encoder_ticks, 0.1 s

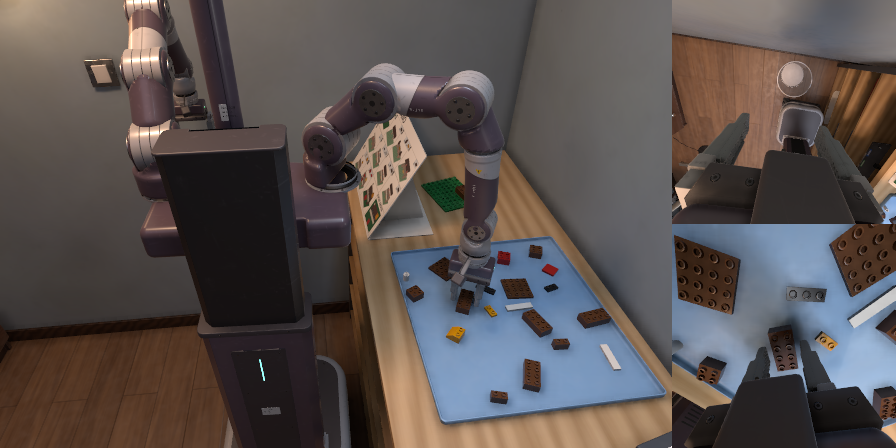R joints 117 45 30 99 1 6 -92, -91 -493 32, 0 0 -100, -43 -90 0, 44. L joints 5 35 10 98 0 37 -5, 476 226 197, 0 0 -100, 0 -100 0, 94. Torso joints 797. Base. Camera -872 -179 886, 79 -1 -62, -4 -100 -4
3375,2559,2387,3172,2061,2121,997,44,2107,2451,2160,3166,2048,2464,1989,94,797,0,0,2048

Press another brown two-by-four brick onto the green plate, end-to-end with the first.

3373,2576,2393,3162,2055,2107,1004,44,2108,2452,2160,3165,2048,2463,1989,94,797,0,0,2048
